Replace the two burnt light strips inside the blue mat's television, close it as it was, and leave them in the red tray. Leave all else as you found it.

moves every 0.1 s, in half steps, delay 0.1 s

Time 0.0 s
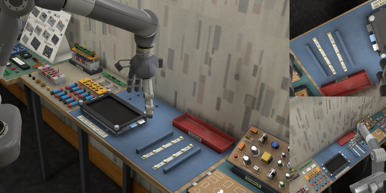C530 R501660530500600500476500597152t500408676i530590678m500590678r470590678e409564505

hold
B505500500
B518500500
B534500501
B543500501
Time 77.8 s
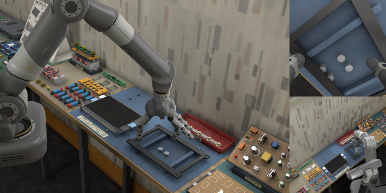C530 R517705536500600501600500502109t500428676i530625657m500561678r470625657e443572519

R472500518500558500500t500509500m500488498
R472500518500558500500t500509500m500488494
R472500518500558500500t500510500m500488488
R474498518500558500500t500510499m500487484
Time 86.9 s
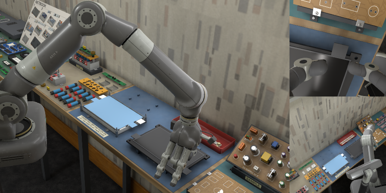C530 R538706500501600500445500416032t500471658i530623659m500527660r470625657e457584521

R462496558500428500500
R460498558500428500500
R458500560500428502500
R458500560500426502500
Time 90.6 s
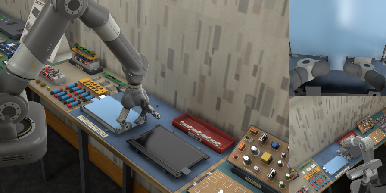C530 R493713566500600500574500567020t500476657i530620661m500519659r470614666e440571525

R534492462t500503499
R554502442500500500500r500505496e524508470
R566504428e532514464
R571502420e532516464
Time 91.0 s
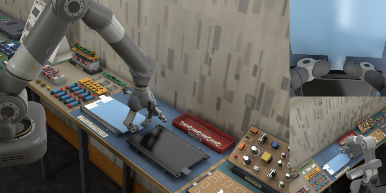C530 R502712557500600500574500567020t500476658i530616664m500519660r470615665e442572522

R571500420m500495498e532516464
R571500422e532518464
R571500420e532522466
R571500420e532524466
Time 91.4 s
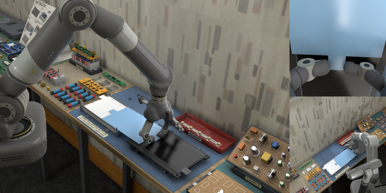C530 R518712539500600500574500567020t500476658i530616664m500519660r470616664e449575513

R571500422e534526466
R571500422e534528466
R573500422e534532466
R576500424e536538468
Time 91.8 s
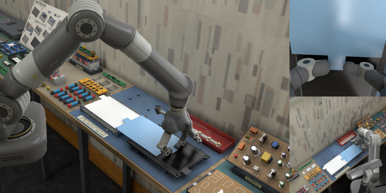C530 R536712519500600500574500567020t500476658i530616664m500519660r470616664e459583504

R576500430e536542470
R568500444
R554500462
R528506480
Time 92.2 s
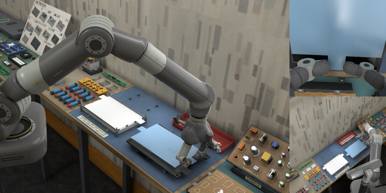C530 R551712506500600500574500567020t500476658i530616664m500519660r470616664e467593498

R508512494
R500508500500500500500
hold
hold
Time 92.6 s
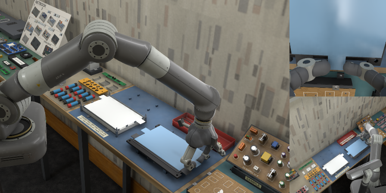C530 R552714505500600500574500567020t500476658i530616664m500519660r470616664e468594498

hold
Rt500502500m500497499r500502499
Rt500499500m500499500r500501500
Rt500498500m500502500
Rt500497500m500503500
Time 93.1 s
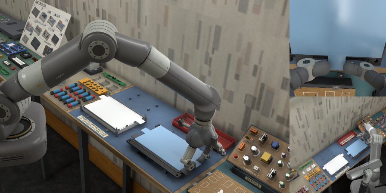C530 R552714505500600500574500567020t500475657i530616664m500519660r470618663e468594498

Rt500495500m500505500r500499501
Rt500494500i500502498m500507500r500502498
Rt500496500i500506496r500506495
Ri500507495r500507494
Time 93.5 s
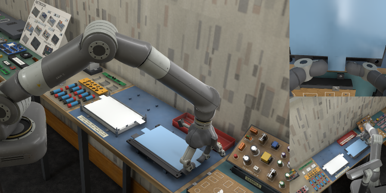C530 R552714505500600500574500567032t500470657i530618662m500526660r470618663e468594498

Ri500506495r500506495
Rr500503497
Rt500500501i500502498
Rt500501501i500504496r500502498
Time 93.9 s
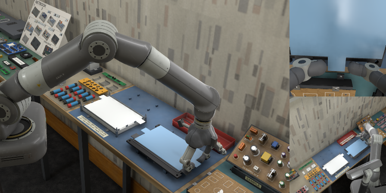C530 R552714506500600500574500567034t500469657i530621660m500527660r470622660e468594498

Rr500504496
Rt500502500
hold
R500496500i500505496
R500488500
R492474510i500503497
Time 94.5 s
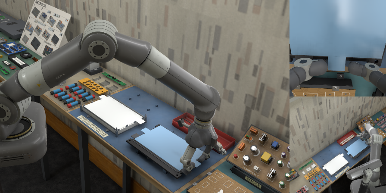C530 R552713506500600500574500567032t500471658i530624658m500527660r470622660e468594498

R478458530
R462458552
R448474570
R441490582
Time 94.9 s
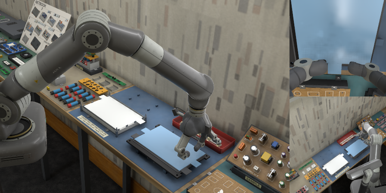C530 R546706514500600500574500567032t500471658i530625656m500527660r470622660e463588501

R437498588
R435500588
R437500588
R437500588
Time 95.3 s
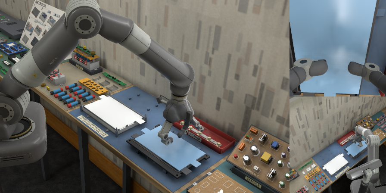C530 R532705533500600500574500567032t500471658i530625656m500527660r470622660e455580509

R435500588
R435500588
R435498588
R437500586
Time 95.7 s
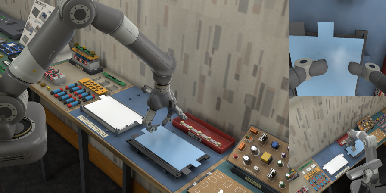C530 R517705553500600500574500567032t500471658i530625656m500527660r470622660e448575517

R439506584
R446520574
R458538558
R474542536
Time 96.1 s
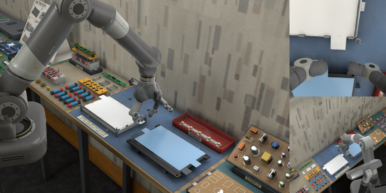C530 R504708571500600500574500567032t500471658i530625656m500527660r470622660e444574525

R490530514
R498518502502498500500
R500516498
R500512498
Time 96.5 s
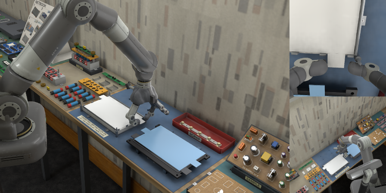C530 R502715574500600500574500568032t500471658i530625656m500526659r470622660e447577529

Rm500501501
hold
hold
R500500500t500505500m500496501r500503497
R500498500
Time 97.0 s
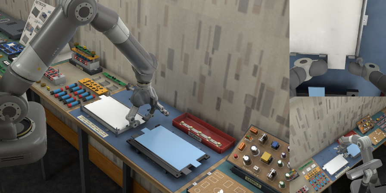C530 R502716574500600500574500567031t500472658i530625656m500526660r470622660e447577529

Rm500495500
Rt500499500m500495500
R500500500t500498500m500495500
Rm500498500
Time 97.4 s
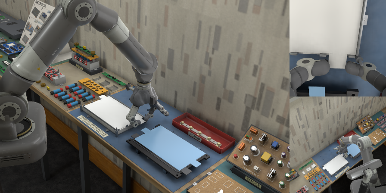C530 R502715574500600500574500568024t500473658i530625656m500521660r470621661e447577529

Rt500503499i500497503m500496498r500503498
R500498500t500504498i500495504r500501499
R500486500498500498500t500505498i500494505m500496498
R502476496496500496500r500498502
R516478482496500496500t500503499i500495504r500495504
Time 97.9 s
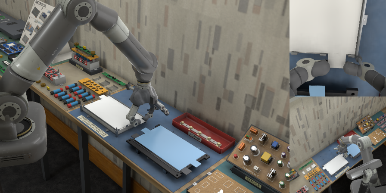C530 R502714574500600500574500568021t500475657i530620660m500520659r470622660e446577529

R536486462i500494504m500496499
R556494438t500503499i500495504r500497502
R568498424i500496503r500497502
R573500420t500504499r500497502
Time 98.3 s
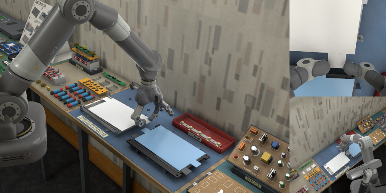C530 R511711563502600498574500568021t500475658i530615665m500519660r470617664e448577524

R573500420i500499500
R573500420
R573500418i500501499m500495498
R573500418i500502499
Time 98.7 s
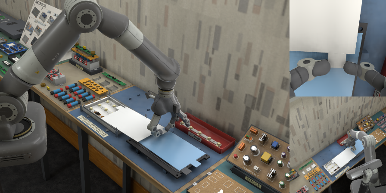C530 R526711548502600498574500568021t500476658i530613666m500520660r470614665e454580518

R573500420t500503498i500502499r500501499
R573500420
R573500422i500501499
R580500427r500501499
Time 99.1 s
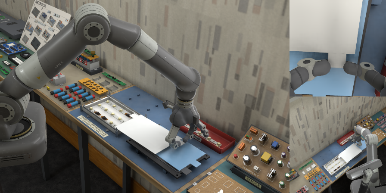C530 R544711527502600498574500568020t500476658i530615665m500520660r470615665e464589508

R584500437i500500501
R576500452i500499501r500499501
R560500464
R534504480502500500500i500502498r500500501
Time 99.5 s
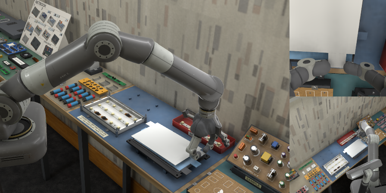C530 R560711515501600498574500568020t500476658i530617664m500520660r470615664e471598505

R512510494504500502500
R502512500i500509493r500501499
R500510500r500504497
R498508500
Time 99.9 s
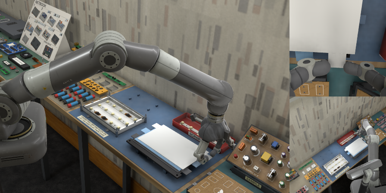C530 R565713513500600500574500568020t500476658i530614666m500520660r470616665e474604503

hold
hold
R498504500500500502500t500501499i500502499m500498499r500501500
Rt500500501i500500501m500499500r500498502
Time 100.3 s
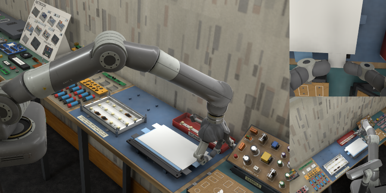C530 R564713513501600500574499568020t500476658i530617664m500520660r470619662e474604503

Rt500498500m500502500
Rt500497500m500503500
Rt500495500m500505500
Rt500495500i500503497m500507500r500502498
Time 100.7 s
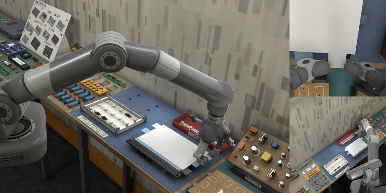C530 R564713513500600500574500568023t500475658i530616665m500521660r470617664e475604503

Rt500497500i500507495r500505496
Rt500499500i500505496m500503500r500506495
Ri500508493r500506495
Ri500506495
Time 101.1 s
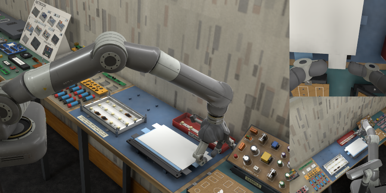C530 R564714513500600500574500568033t500471658i530619662m500527660r470621660e475604503

Rr500502498
hold
Rr500501499
Rr500503497
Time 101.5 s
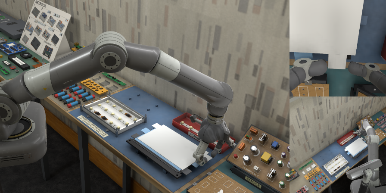C530 R564714513500600500574500568033t500471658i530624657m500527660r470623659e475604503

hold
R500488500
R500468500
R500464500
hold
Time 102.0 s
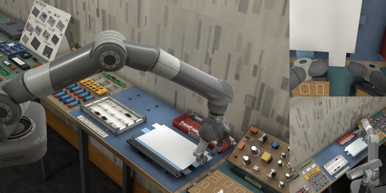C530 R564709513500600500574500568033t500471658i530625657m500527660r470622659e473602503

R500498500
hold
hold
R500492500t500505500m500495500r500502498
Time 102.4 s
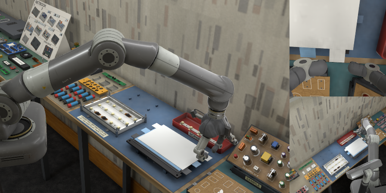C530 R564708513500600500574500568033t500471658i530625657m500527660r470622659e473602503

R498484504
R482480518500492500500
R464482536500484500500t500503500m500495500
R448486554500476500500t500503500m500496500
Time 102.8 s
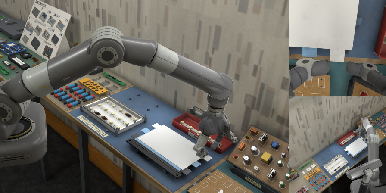C530 R563706514500600500572500569025t500475658i530625657m500523660r470621660e472600503

R434494566500468500500e464452508
R428498572500466500500t500503500
R428498574500466500500t500502499i500499501m500494498r500502498
R428498576500466500500t500502500i500500499m500499500r500503497
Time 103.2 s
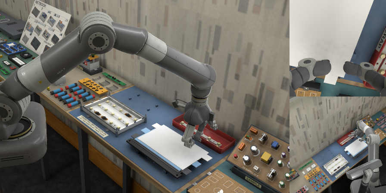C530 R549704528500600500555500584019t500477658i530625657m500519660r470621660e464589506

R426500574500466502500t500503498i500499501m500494498r500502498
R426500572500466502500t500501500i500501499m500502501r500505496
R428500574500466500500i500504497
R428500574500466500500i500503497
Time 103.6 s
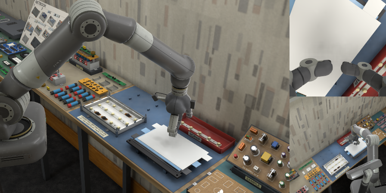C530 R531704547500600500528500596013t500480657i530623659m500516659r470622659e455580512

R426500576500466502500i500501499
R428500574500466502500
R428500572502466502500
R426498574502466502500
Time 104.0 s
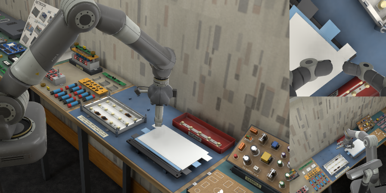C530 R517704562500600500504500600015t500479658i530625657m500518660r470625657e451577516

R426498574500466500500
R426500574500466500500
R428500574500466500500
R430500572500466502500
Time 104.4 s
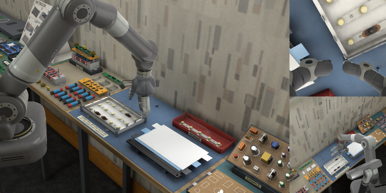C530 R500704578500600500477500597015t500479658i530625657m500518660r470625656e446574521

R428500574502466502500
R426500574502466500500
R428502572500466500500
R432510570500468500500
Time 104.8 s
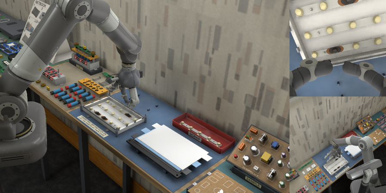C530 R484704595500600500453500588015t500479658i530625657m500518660r470625657e443574528

R440522564500472500500
R454542546502480502500
R472556528502488502500
R488546510500494500500
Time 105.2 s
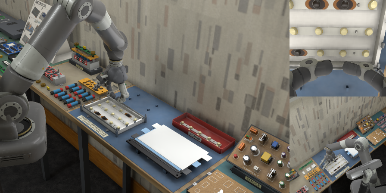C530 R471709609500600500435500576015t500479658i530625657m500518660r470625656e444578536

R496524502
R500514498502500500500
R502514498
hold
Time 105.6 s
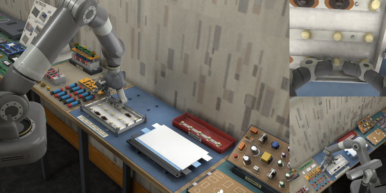C530 R469716610500600500433500574015t500479658i530625657m500518660r470625656e446581540

hold
Rm500502502
R500502500
Rt500504500m500498502
Rt500505500m500497501
